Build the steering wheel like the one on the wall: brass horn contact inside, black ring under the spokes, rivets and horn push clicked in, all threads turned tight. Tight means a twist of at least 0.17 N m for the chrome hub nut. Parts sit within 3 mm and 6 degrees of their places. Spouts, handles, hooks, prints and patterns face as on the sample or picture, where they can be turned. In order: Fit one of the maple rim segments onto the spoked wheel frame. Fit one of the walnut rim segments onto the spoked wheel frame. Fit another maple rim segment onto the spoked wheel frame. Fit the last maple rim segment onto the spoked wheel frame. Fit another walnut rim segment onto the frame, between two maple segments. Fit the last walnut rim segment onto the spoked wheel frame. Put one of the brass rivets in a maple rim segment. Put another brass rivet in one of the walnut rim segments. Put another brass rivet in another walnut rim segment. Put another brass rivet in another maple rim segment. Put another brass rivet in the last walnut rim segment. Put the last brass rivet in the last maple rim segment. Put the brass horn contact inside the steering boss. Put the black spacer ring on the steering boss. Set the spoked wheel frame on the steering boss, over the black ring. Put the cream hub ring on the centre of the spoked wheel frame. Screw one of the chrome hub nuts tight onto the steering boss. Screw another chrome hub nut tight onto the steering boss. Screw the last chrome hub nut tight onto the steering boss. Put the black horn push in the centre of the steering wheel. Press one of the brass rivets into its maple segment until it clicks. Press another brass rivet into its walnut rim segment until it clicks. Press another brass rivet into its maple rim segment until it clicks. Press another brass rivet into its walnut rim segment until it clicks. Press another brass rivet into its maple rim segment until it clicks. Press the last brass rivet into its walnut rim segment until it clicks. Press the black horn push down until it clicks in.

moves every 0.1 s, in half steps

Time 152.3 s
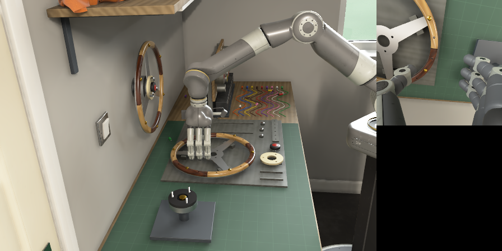C525 R500679584499600498495498400094t500439677i530558678m500557678r470558678e591570583

R536524615500468500500
R535530614502468501500
R534540611503468499500
R532550601501470498500
R528566586500476500500
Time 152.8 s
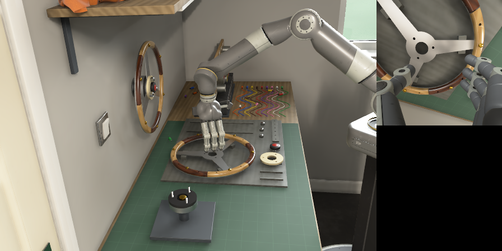C525 R510688615500600498526498403100t500437676i530560678m500560678r470560678e595573600

R521574568502482501500
R512564536502490501500
R503546512502496501500
R501524503
hold
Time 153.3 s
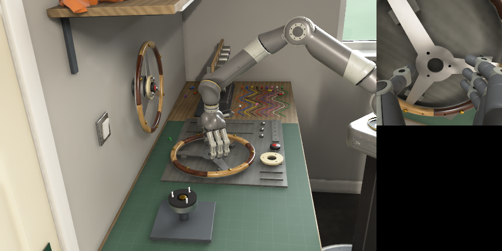C525 R513703624500600499534499406100t500437676i530560678m500560678r470560678e593580606

R500498500500500500500
hold
R500500500
Rt500488500i500487500m500513500r500486500
Ri500485500m500511501r500484500
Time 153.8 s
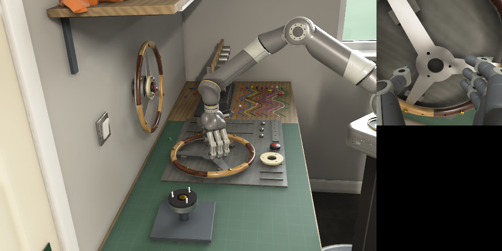C525 R513703625500600499534499406105t500435676i530558678m500563679r470558678e593580606

Rm500519497
Rm500523494
Rm500523493
Rm500520493
Rm500515494
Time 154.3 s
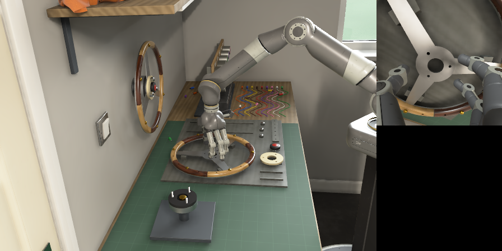C525 R513703625500600499534499406146t500426676i530545678m500595672r470545678e593580606

Rm500512495
Rm500510496
Rm500508497
Rm500508497
Rm500507496
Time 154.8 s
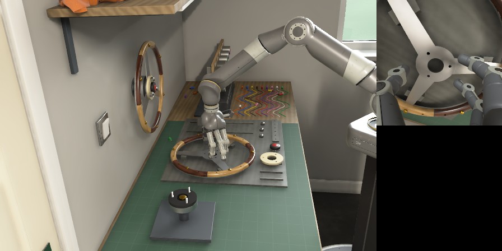C525 R513703625500600499534499406152t500426676i530545678m500611666r470545678e593580606

Rm500508495
R500502500m500508495
R500514500m500506496
R500526500m500506496
R500530500m500505496
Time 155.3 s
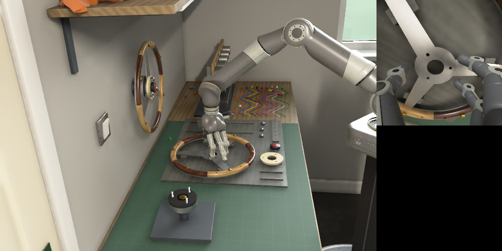C525 R512706625500600499535499406152t500426676i530545678m500623659r470545678e592582607

R500524500
R500516500
R500508500i500499500
Ri500498499
Ri500497499
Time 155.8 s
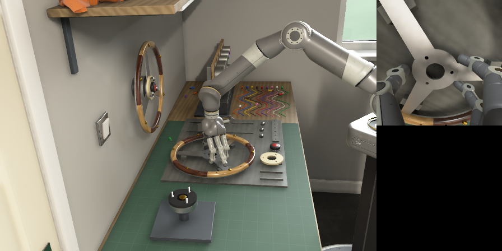C525 R513710625500600499534499406152t500426676i530544678m500624658r470545678e591584607

Rr500499500
hold
Rt500514500i500499500r500502500
Rt500532502i500500501
Rt500536501i500485500r500484500
Rt500536499i500486501r500484500
Rt500536497i501483500r499482500
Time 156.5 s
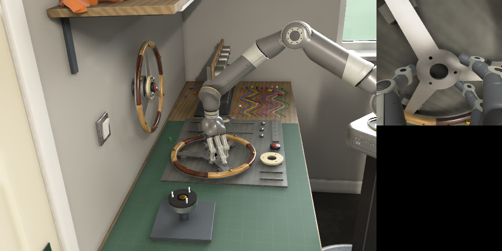C525 R512710625500600499534499406152t500442678i530546679m500624658r470546680e591584607

Rt500536496i501483499r499483499
Rt500537496i501481499r499481499
Rt500537495i502480498r498480498
Rt500538495i503479498r498479498
hold
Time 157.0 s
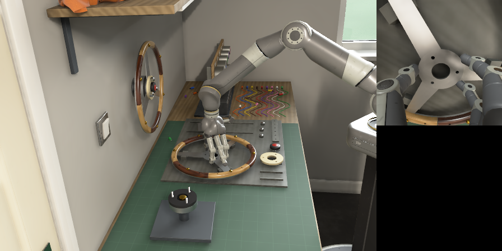C525 R512710625500600499534499406152t500447680i530550681m500624658r470550681e591584607

hold
hold
R502492496
R500478496
R496456494
R495438487
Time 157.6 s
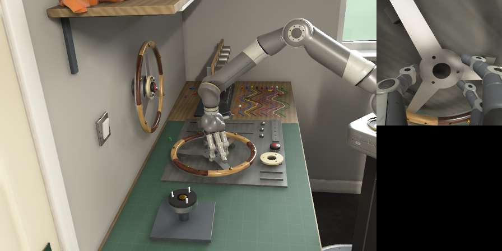C525 R512704624500600499534499406152t500448680i530552681m500624658r470552681e592581606

R493428472
R486428454
R479436437
R478446425
R476456420
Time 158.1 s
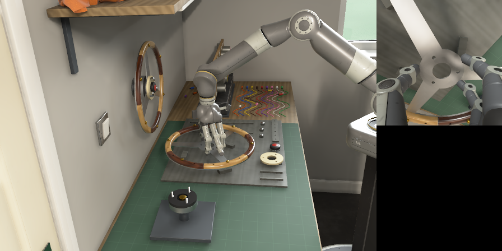C525 R507688608500600499534499406152t500448680i530552681m500624658r470552681e594573598

R475462417500498500500
R474470415
R472474414
R473478412
R476480411
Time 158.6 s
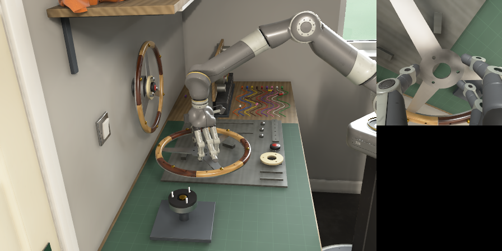C525 R500681584500600499535499406152t500448680i530552681m500624658r470552681e591572586

R473482412500498500500
R473486412
R473488412
R474488410497498501500
R473490412
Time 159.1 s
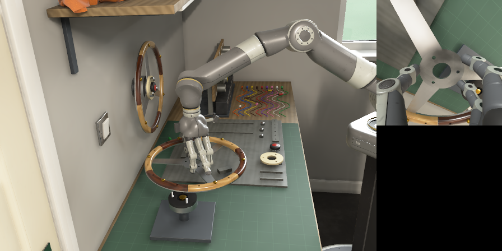C525 R492679559500600498537498407152t500448680i530552681m500624658r470552681e585576575

R473490412
R473492412
R474492410
R476494416500498500500
R477496423
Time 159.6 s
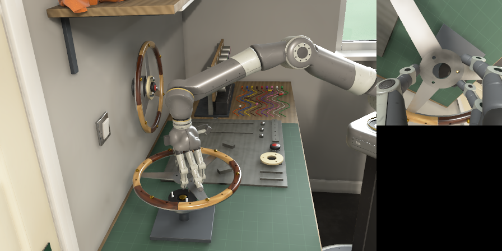C525 R485678535501600499537499407152t500448680i530552681m500624658r470552681e578586561

R481498433
R485500447
R490506464
R492508479
R497504492499498502500
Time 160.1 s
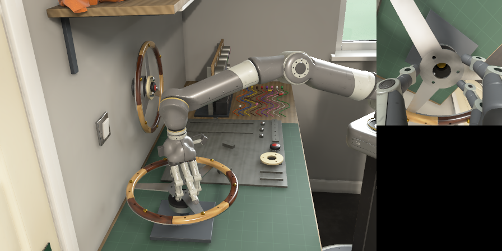C525 R481680524501600499538499407152t500448680i530552681m500624658r470552681e575596552

hold
R502494501
hold
R500498500
R502504501
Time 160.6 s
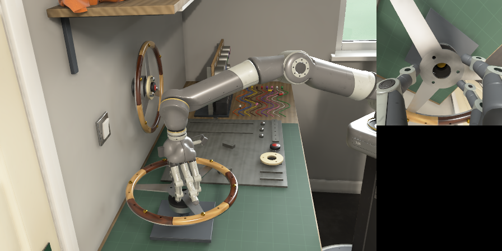C525 R481681524500600499538499408152t500448680i530552681m500624658r470552681e575595552

R502510501
R502510501
R502508501
R502506501
R500506500
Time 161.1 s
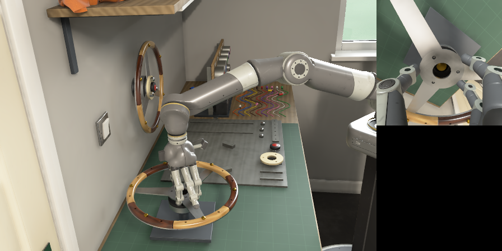C525 R481685524500600499538499408152t500448680i530552681m500624658r470552681e574596553

R500506500
R502506501
R502502501
R500500500
R500496500
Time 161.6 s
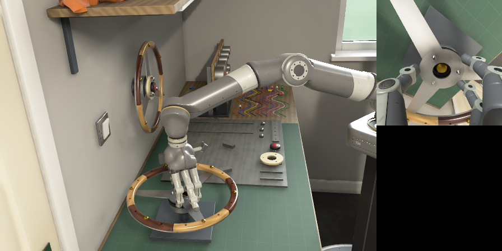C525 R481687524500600499538499408152t500448680i530552681m500624658r470552681e574597553

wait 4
R502494501
hold
hold
R503498499m500502498
R503500499t500521498i500485499r500486499
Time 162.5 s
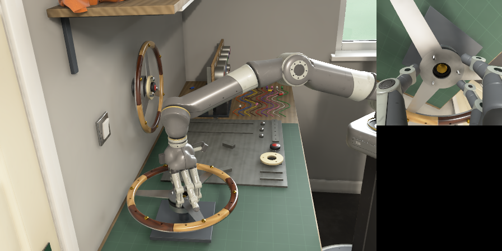C525 R481687524500600499538499408152t500448680i530552681m500624658r470552681e574597553

R502502501498502499500
R500502500m500502498
R500500500500500500500
hold
hold
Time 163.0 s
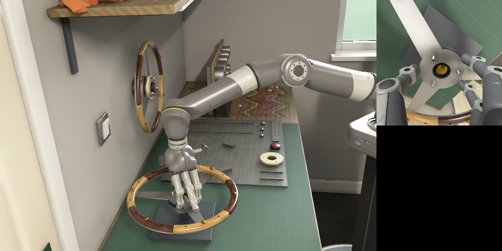C525 R481688524500600498538498407152t500448681i530552681m500623659r470552681e574598553

hold
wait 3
R502502501t500517499i500489500m500502499r500490500
Rt500494501i500510500m500500499r500511500
Rt500462494i500536495m500498501r500532496
Rt500441481i500551488m500496502r500556484
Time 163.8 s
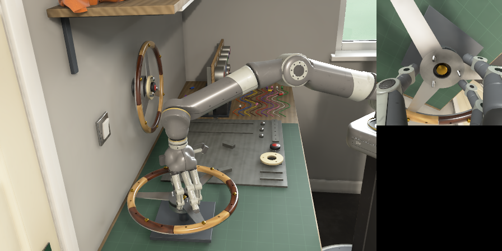C525 R481689524500600498538498407152t500439681i530563682m500622658r470562682e574598553

R501500498t500442475i500546484r500556478
Rt500462479i500535482
hold
Rt500491493
Ri500504497r500502499
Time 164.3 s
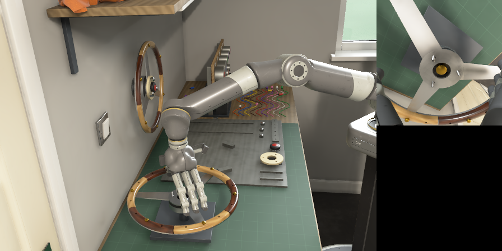C525 R481689524500600498538498407152t500382657i530617661m500619660r470617661e574598553

R500496500
R500486500
R500476500
R502466501
R502470501
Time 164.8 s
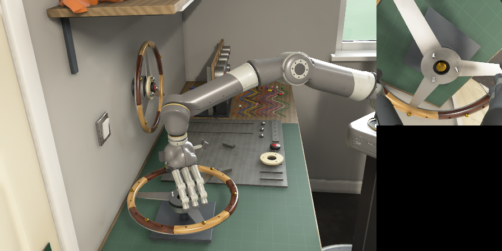C525 R481684524500600498538498407152t500381656i530618660m500619660r470619660e574596553

hold
hold
hold
hold
Rt500501501m500498501
Rt500507507i500502499m500492506r500502499
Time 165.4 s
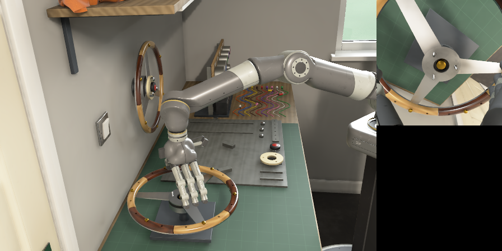C525 R482682524500600498538498407152t500381656i530618660m500618661r470619660e575595553

Rt500516514i500501500m500482512r500504498
Rt500523517i500504498m500476515r500501500
Rt500521514i500501500m500479512r500504498
hold
Ri500501500r500502499
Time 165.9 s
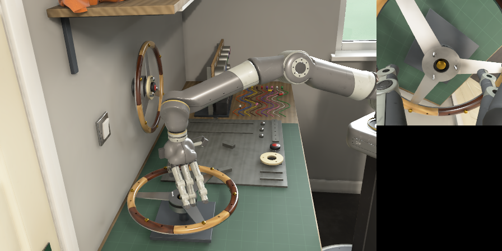C525 R482682524500600498538498407152t500405674i530622659m500592677r470625657e575595553

Ri500502499
Rt500502501i500503498
R506494505500504500500t500510500m500491500
R516484517500512500500t500513500m500487500e512468521
R533480533500522500500t500512500m500488500
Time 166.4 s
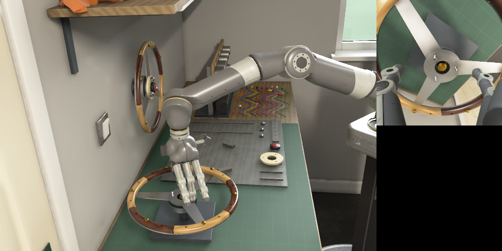C525 R484680526500600498532498405139t500417676i530625657m500580678r470624657e576592555

R551488551500534500500t500509500m500489500
R564494561500542500500t500508500m500488500
R576496574500548500500t500507500m500488500
R585496582498556499500t500506500m500495500
R591498588499560497500t500507500m500497500
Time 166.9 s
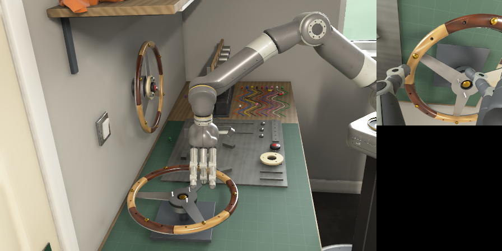C525 R504679546498600498486498401115t500428676i530625657m500566678r470624657e590569566

R593500588499560497500t500503500
R592500586501560498500t500499500i500498502m500493500r500498502
R591498588501558498500t500499499i500499500m500499500r500500499
R591498588499558497500t500504499
R593500588499560497500t500504500i500499500m500497500r500500499
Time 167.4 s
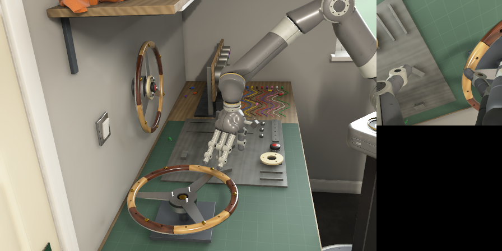C525 R530679570498600498434497425109t500431676i530620661m500563678r470621661e609553572

R591500588501560498500t500503500i500503497m500501500r500503497
R590500587501558498500t500502500
R590500587499558497500i500505496
R590500587499560497500i500505496
R591500588501560498500i500505496
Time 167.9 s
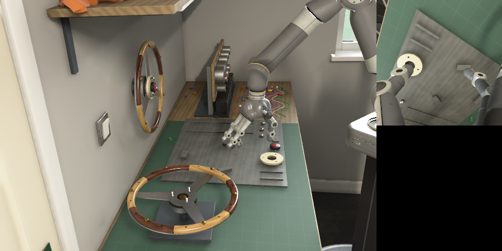C525 R555679595497600499403497475107t500433676i530623659m500564678r470620661e625544575

R590502585501558498500
R581528576501552498500
R568560567501546498500
R545588546501530498500i500502498
R525600523501514498500r500505496
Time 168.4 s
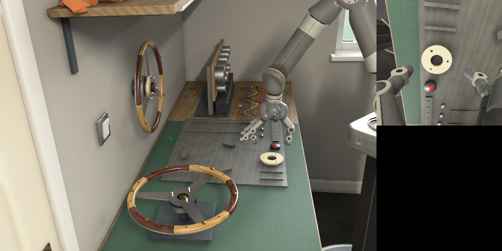C525 R573694612498600500401498516107t500434676i530623659m500564678r470620661e627544580

R509586509501506498500
R502562501r500505496
R500532500502500501500r500502498
hold
hold
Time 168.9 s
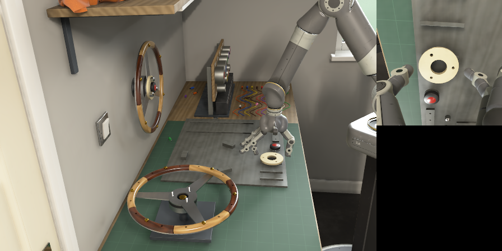C525 R574705613498600500402498518107t500434676i530623659m500564678r470623659e616550586

Rr500502498
hold
hold
R499500497
hold
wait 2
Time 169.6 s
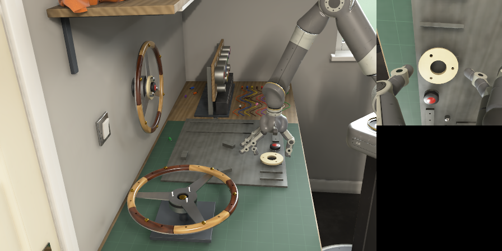C525 R573705613498600500402498517107t500434676i530623659m500564678r470623659e616550585

R500512504
R499526506
R498528504
R499522502
R500514500
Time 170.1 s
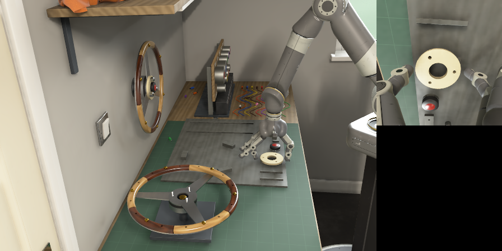C525 R573711614498600500402498517107t500434676i530623659m500564678r470623659e612554588

hold
R500502500
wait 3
Rt500505500i500502498m500495500r500502498
hold
hold
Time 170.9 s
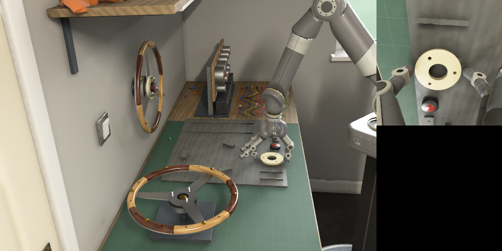C525 R573712614498600500402498517101t500436676i530622659m500560678r470622659e612554589

Rt500503500m500495500
Rm500495500
Rt500502500m500495500
Rt500503500m500495500
Rt500499500m500499500
Rt500506500i500501499m500490499r500501499
Rt500514500i500498502m500479498r500498502
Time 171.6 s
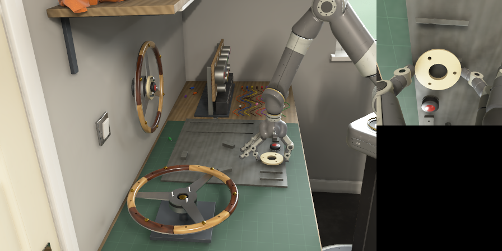C525 R573711614498600500402498517092t500439676i530621660m500554678r470621660e612554589

Rt500520499i500494505m500472496r500494505
Ri500492506r500492506
Rt500522499i500492506m500471496r500491506
Rt500521499i500494504r500493505
Ri500498501m500470496r500492505
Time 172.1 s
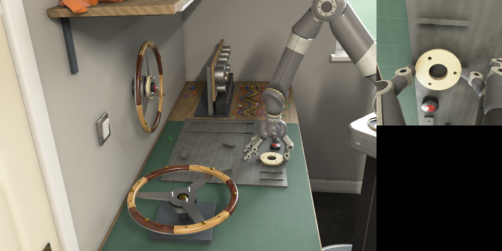C525 R573712614498600500402498517089t500440676i530607671m500553678r470610668e611554589

Rr500492505
hold
R500488500i500504498r500494503
R500468500
R491444491r500496502
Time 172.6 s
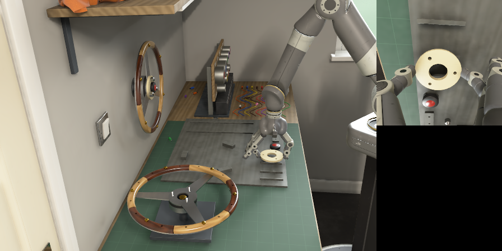C525 R573707614498600500402498518089t500440676i530607671m500553678r470600674e614552587

R476422475r500496502
R455418454i500499500r500496502e542468458
R437426437
R424440426i500497501r500497501
R417452419500498500500i500495503
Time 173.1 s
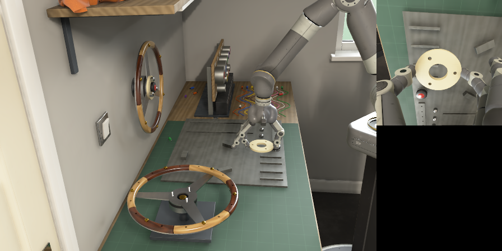C525 R557687598498600501402498517089t500440676i530605672m500553678r470595676e622545576

R416464416i500494503
R414472415i500494503
R412476414498498499500
R412480414i500496502
R412484414
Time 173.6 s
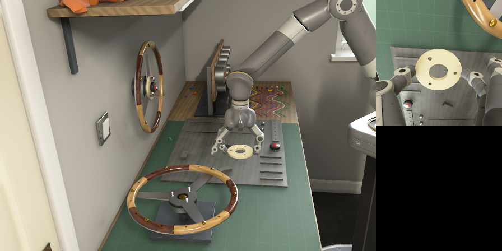C525 R533680574499600500401499516089t500441676i530597675m500553678r470595676e613549567

R413488412
R413490412
R410490413499498502500
R410492413
R412496414
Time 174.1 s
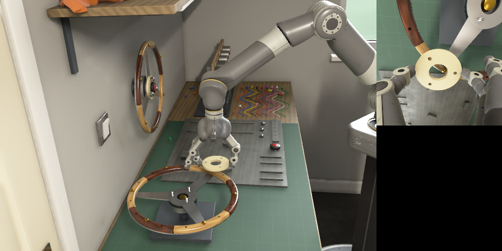C525 R509677550499600500401499516089t500441676i530596676m500553678r470595676e598561557

R413496412
R410496413499498502500
R415500418
R426506427
R436510439
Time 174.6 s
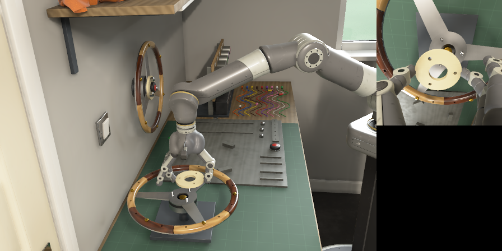C525 R487678527499600500401499515089t500441676i530596676m500553678r470595676e583583546

R454520456
R474526476
R489516490
R496502498
hold
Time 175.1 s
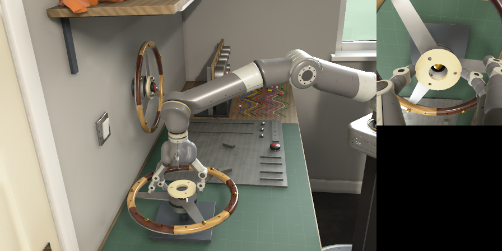C525 R481682523499600500401499515089t500441676i530596676m500553678r470595676e577594543

hold
R500504500501500503500
R502510501
R502510501
R500512500
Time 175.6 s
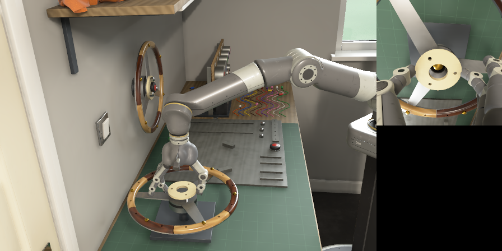C525 R481684523497600500401497515089t500441676i530596676m500553678r470595676e578593542

R500514500
R500514500
R500508500
R500504500
hold
